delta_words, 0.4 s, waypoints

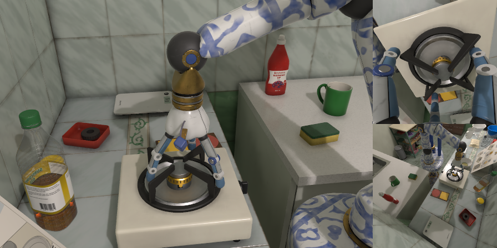R -4 441 584, -1 100 0, -79 -1 61, 142, tips 0 -83 146, 71 41 147, -71 41 146. Camera 552, -1 50 87, 100 1 0

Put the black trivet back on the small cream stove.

R right 1 up 2 near 1t500500500i500501500m500500500
